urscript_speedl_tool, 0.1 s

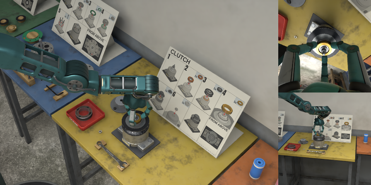R -12 1214 1026, 0 100 0, 71 0 -71, 45, tips 0 -32 152, 25 14 151, -27 16 151. Camera 2177, 0 72 69, 100 0 0

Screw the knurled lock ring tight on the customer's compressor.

speedl(in_tool([-0.005, 0.002, 0.001, 0.00, 0.00, -0.09]), a=5)
rq_move(182)
set_thumb([0.000, 0.000, 0.000])
set_index([0.000, 0.000, 0.000])
set_middle([0.000, 0.000, 0.000])
